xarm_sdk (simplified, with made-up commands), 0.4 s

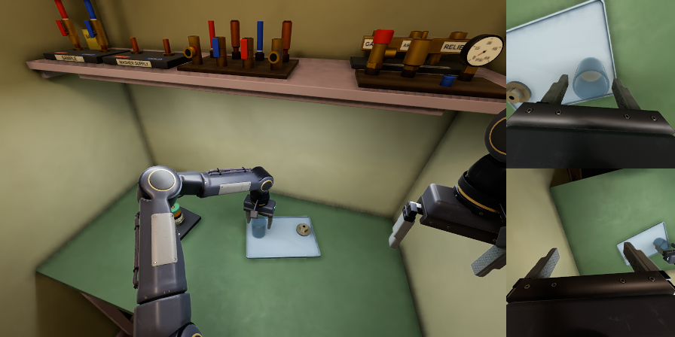R 356 -164 416, 0 0 -100, 0 100 0, 110. L 546 233 72, 0 0 -100, -9 100 0, 74. Base. Camera 52 36 742, 73 33 -60, 41 -91 0
right.set_servo_cartesian([356.1, -164.1, 415.7, -179.9, -0.1, 179.9])
right.set_gripper_position(850)
left.set_servo_cartesian([546.0, 233.0, 71.5, 179.7, -0.1, -174.9])
left.set_gripper_position(573)
base.move(0.0, 0.0, 0.0)

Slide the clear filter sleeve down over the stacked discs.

right.set_servo_cartesian([356.0, -164.2, 415.8, -179.9, 0.0, 179.9])
left.set_servo_cartesian([546.2, 232.8, 54.7, 179.8, 0.0, -174.9])
base.move(0.1, 0.0, 0.0)
